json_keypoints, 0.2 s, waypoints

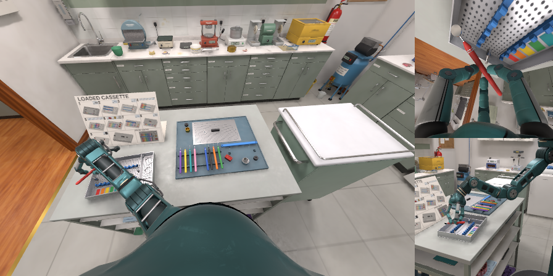R 382 558 91, -22 50 -84, -95 -31 7, 20, tips 0 -20 153, 14 8 154, -17 10 153. Base. Camera 106 3 693, 63 2 -78, 3 -100 0
{"arm": {"points": [408.7, 498.1, 191.2, 400.6, 564.2, 89.4, 362.9, 551.9, 92.2], "thumb": [0.0, -19.5, 152.6], "index": [13.6, 7.8, 153.8], "middle": [-16.8, 9.7, 152.9]}, "base": [0.0, 0.0, 0.000]}

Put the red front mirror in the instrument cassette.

{"arm": {"points": [388.7, 515.7, 189.8, 386.8, 566.8, 79.6, 354.9, 547.0, 77.4], "thumb": [0.0, -19.1, 152.5], "index": [11.3, 7.0, 152.5], "middle": [-16.6, 9.4, 152.8]}}
